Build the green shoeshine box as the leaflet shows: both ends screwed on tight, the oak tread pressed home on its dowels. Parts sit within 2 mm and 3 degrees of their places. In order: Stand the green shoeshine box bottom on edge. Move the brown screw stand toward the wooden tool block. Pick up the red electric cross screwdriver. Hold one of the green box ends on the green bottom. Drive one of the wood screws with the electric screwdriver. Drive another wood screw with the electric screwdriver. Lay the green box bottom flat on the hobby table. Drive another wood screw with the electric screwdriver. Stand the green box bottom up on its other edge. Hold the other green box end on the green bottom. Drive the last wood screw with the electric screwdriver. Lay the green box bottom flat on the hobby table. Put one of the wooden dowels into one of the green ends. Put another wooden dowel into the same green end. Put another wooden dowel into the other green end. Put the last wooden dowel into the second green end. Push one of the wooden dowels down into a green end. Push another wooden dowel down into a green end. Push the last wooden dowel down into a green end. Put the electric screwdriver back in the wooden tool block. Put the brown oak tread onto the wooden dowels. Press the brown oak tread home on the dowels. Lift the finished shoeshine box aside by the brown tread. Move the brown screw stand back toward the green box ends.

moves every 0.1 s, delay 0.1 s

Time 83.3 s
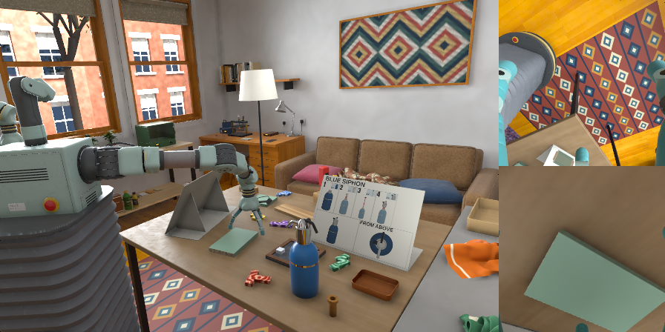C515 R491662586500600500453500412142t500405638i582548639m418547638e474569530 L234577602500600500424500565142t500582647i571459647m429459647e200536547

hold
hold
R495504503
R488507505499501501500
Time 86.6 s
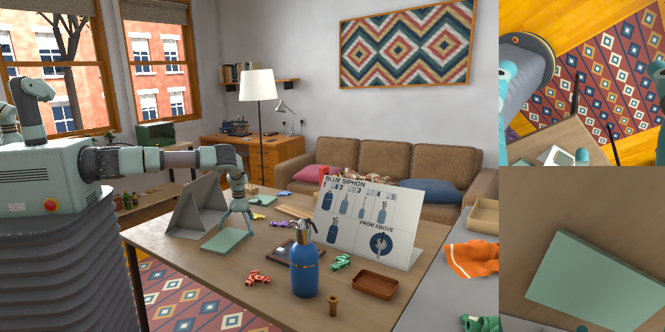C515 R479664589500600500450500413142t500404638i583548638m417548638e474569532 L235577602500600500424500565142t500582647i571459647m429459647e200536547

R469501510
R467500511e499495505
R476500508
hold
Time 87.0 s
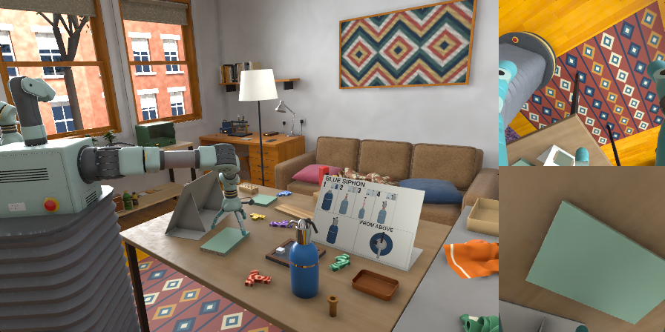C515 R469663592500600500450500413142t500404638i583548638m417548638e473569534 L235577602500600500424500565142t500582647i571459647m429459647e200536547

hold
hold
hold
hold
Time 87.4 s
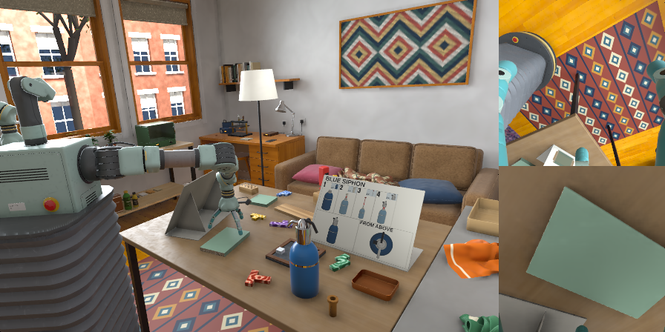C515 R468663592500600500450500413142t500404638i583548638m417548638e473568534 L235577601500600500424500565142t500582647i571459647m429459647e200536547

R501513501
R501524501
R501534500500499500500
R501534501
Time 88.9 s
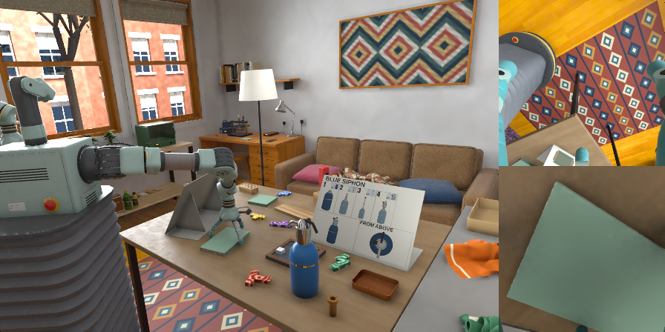C515 R468675592500600500451500413142t500404638i583548638m417548638e471574538 L235577602500600500424500565142t500582647i571459647m429459647e200536547

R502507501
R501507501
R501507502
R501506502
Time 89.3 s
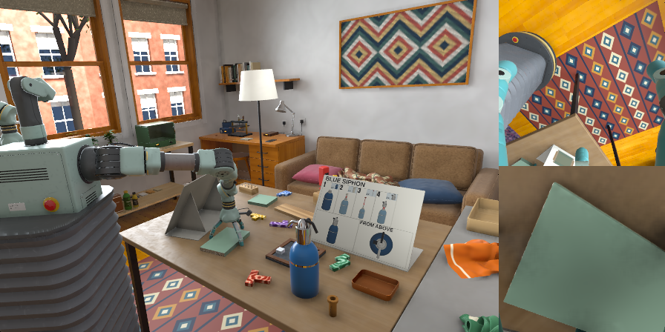C515 R468677592500600500451500413142t500404638i583548638m417548638e471575539 L235577602500600500424500565142t500582647i571459647m429459647e200536547

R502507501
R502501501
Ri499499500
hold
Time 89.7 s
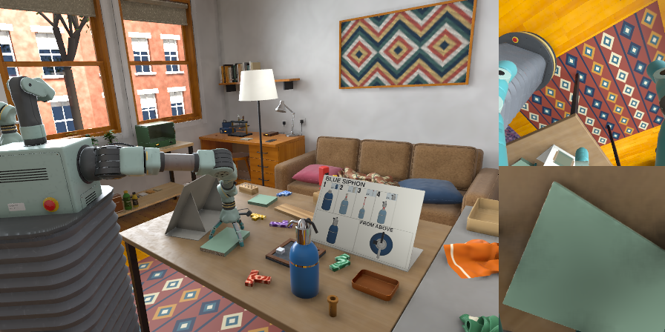C515 R468677592500600500451500413142t500404638i584549637m417548637e471575539 L234577601500600500424500565142t500582647i571459647m429459647e200536547

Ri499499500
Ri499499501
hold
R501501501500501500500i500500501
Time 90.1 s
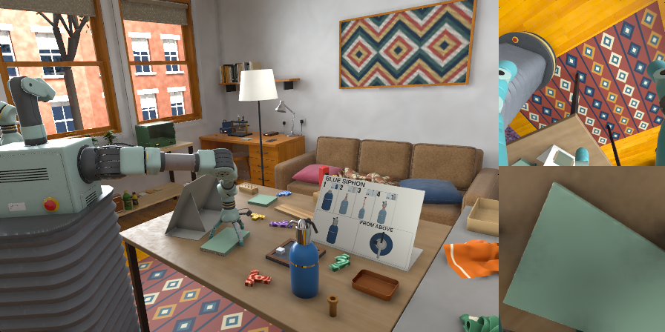C515 R468677592500600500451500413142t500404638i583548638m417548637e471575539 L235577601500600500424500565142t500582647i571459647m429459647e200536547

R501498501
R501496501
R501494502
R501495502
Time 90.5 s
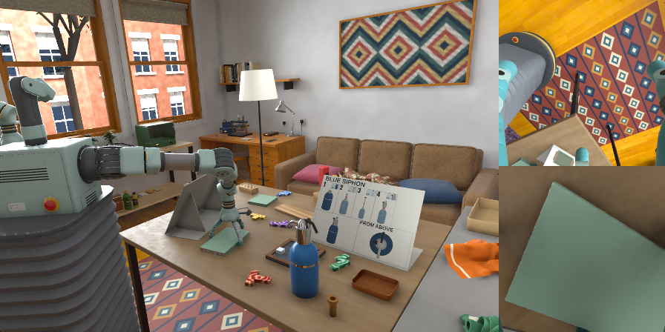C515 R467675592500600500450500413142t500404638i583548638m417548638e471574538 L235577602500600500424500565142t500582647i571459647m429459647e200536547

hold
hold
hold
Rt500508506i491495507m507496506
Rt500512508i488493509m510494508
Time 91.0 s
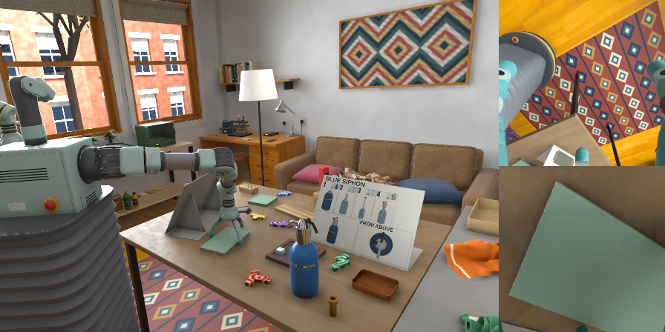C515 R467674592500600500450500413142t500404638i583548639m417548638e471574538 L235577602500600500424500565142t500582647i571459647m429459647e200536547

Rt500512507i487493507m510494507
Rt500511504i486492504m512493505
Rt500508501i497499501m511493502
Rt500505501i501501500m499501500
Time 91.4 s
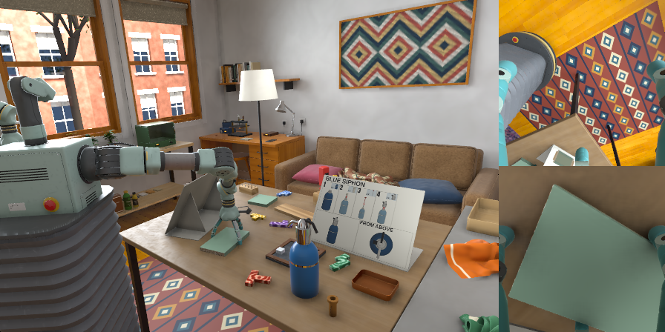C515 R467674592500600500450500413142t500420646i571539646m427541645e471574538 L235577601500600500424500565142t500582647i571459647m429459647e200536547

Rt500503500m497503499
Rt500504500i500502499
Rt500509500
R501501501t500507502i493497503m506497503
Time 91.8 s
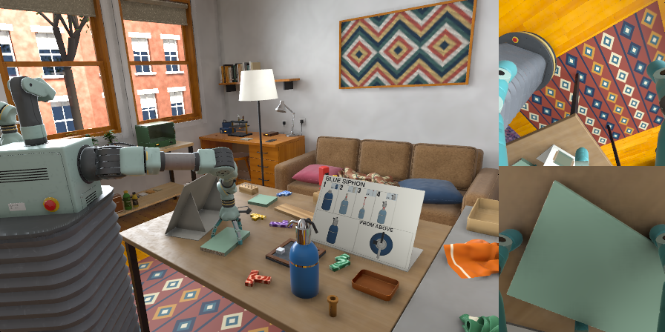C515 R467674592500600500450500413142t500426647i574542645m425543644e471574538 L235577602500600500424500565142t500582647i571459647m429459647e200536547

Rt500516504i471484508m527485508
Rt500534502i446470504m552470504
Rt500550496i428460492m571461493
Rt500549495i429463491m570464492
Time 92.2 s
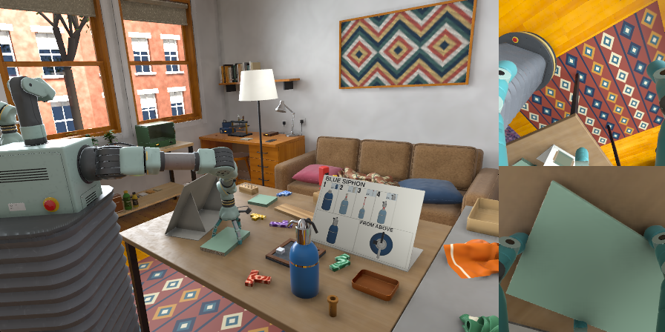C515 R467674592501600501450501413134t500432649i570536647m430537647e471573538 L234577601500600500424500565142t500582647i571459647m429459647e200536547

Ri428468490m571468491
Rt500540494i426474489m573472490
Rt500534494i424476487m575474488
Rt500529495i422476486m576475488
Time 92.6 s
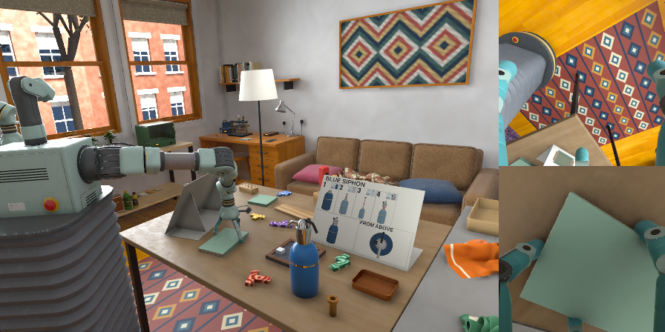C515 R468674592501600502450502413118t500449651i569528648m430529647e471573537 L235577602500600500424500565142t500582647i571459647m429459647e200536547

Rm577476487
Rt500527496i422478487m577477488
R501503500i423479488m576478489 L503501501t500496500i496502500m504502500
R501497500t500526496i423480488m576479489 L508504502500502500500t500488500i489506500m511506500
R501488500 L515509503500505500500t500488500i490506500m510506500
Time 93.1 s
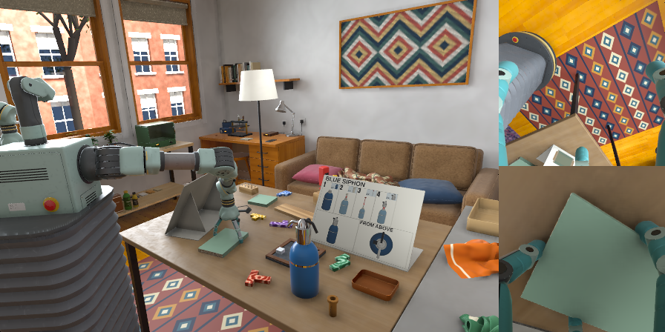C515 R467674592501600501450501413118t500449651i569529648m430529647e472573537 L235578602500600500424500565137t500577647i566462647m434462647e200536547

R500474501499500502500t500524497i423481489m575481490 L525515505500508500500t500490500i491506500m509506500
R499460503500499503500t500522497i423481488m576481490 L533521506500511500500t500494500i497502500m503502500
R495447504500496505500i423482488m576482489 L538524507500512500500t500495500i496502500m504502500
R492440505501493506500t500520497i422482488m577482489 L541526507500513500500t500501501i494503501m506503501
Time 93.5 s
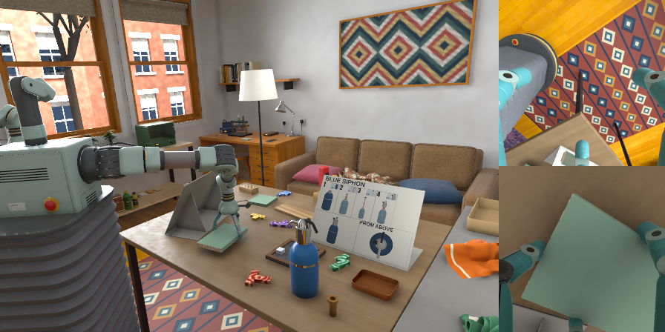C515 R467665592499600501450501413118t500450651i569529648m430530647e473570535 L243582603500600500430500572118t500566647i558467647m442467647e201538551

R489435506501491508500i422483488 L541526507500513500500t500485502i471516499m529516499
R488434506502490509500t500518498m577483489 L541526507500513500500t500499499i499500499m501500499
R487433506502489509500i421484488m578484489 L541525506500513499500t500482499i481511498m519511498
R487433506502489509500t500516499 L541525506500513499500t500506498i514492499m486492499
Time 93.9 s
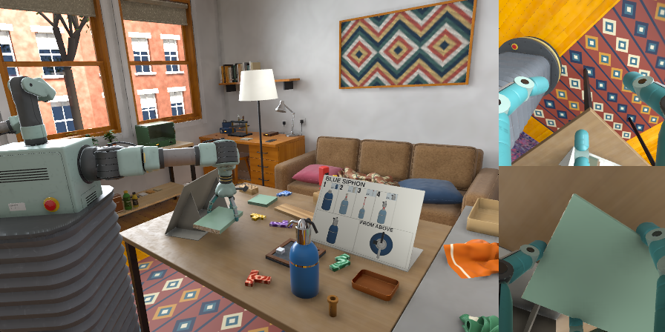C515 R462641594490599503461499408118t500450651i569530648m430531647e476563526 L257592606499600500443500582091t500557647i544474647m456474647e208541561

R487432506502490509500i421485488m578485489 L541525506500514499500
R487433507502490509500 L541526507500514500500
R487434507503490509500 L541526507500514500500i506497499m494497499
R486437507503490509500t500515498 L541526507500513500500
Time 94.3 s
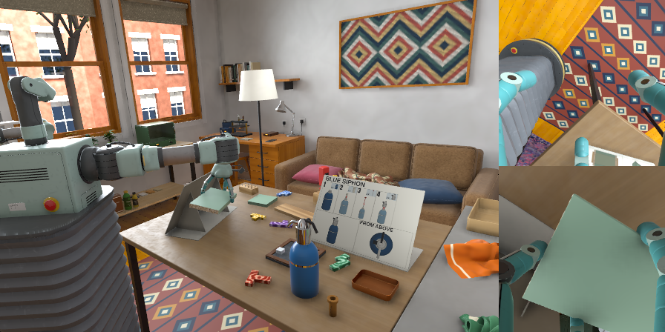C515 R457618596480598505472499404118t500450651i569530648m431532647e476559524 L271600608500600500457500590111t500563646i555468647m445468647e215545570

R486441506503490508500 L540526507500513500500t500501500
R483445507504489509500e498487504 L540526507500513500500
R477443509508484513500e498485506 L540526507500513499500
R468441512512478518500 L541526507500513499500
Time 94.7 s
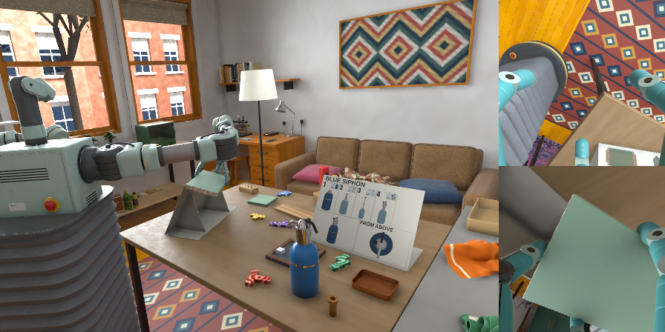C515 R451599597469595507485503401118t500450651i569530648m431532647e476555525 L283608610499600500471500596112t500564646i555468647m445468647e224549579

R460443514517473522500 L541526507500513499500
R454450515521471524500m578483488 L541525507500513500500
R452456516524471524500 L541525507500513500500
R451459516527473524500 L541526506500514500500
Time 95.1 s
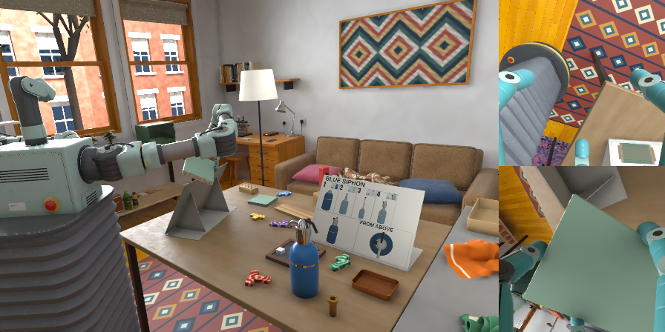C515 R436581601443581512513524404118t500451651i570530648m431532647e475553528 L297617612500600499485501599112t500564646i555468647m445468647e235553586

R451461516529475524500 L541526506500514500500
R450463516531477523500 L541526506500513500500
R449466516534479523500 L541525507501513500500
R447471517536481524500 L541526507501513500500
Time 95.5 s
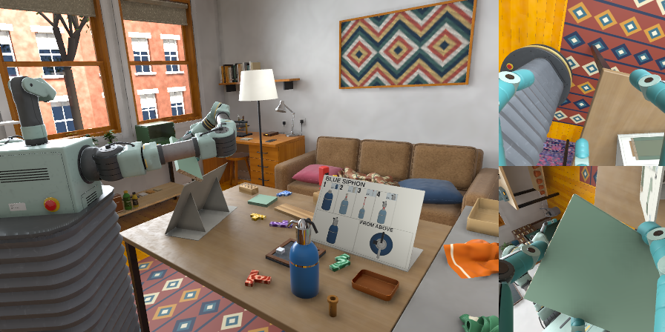C515 R418568606420558517527560425118t500451651i570530648m431533647e475554530 L310625614499600499501501600112t500564646i555468647m445468647e247558592

R448486517537484523500 L540526507501513499500
R450502516536487522500 L540526507500513499500
R455521515533491520500 L541526507500514500500
R459535513530494518500i419484487e497524509 L541525507500514500500
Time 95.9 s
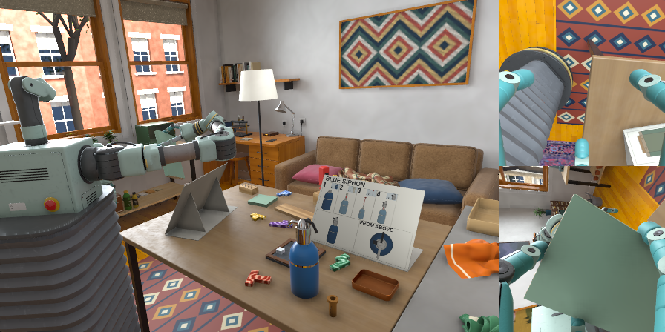C515 R400565610406527519518590460118t500451651i570531648m431533647e474559533 L323633617500600500516500599112t500564646i555468647m445468647e259563596

R463548512528497516500e495529512 L541526506500514500500
R466556510526498514500e493534514 L540525506500513500500
R470552508522499512500e491534516 L535522506500511500500
R477542507518500509500 L527517505501508500500
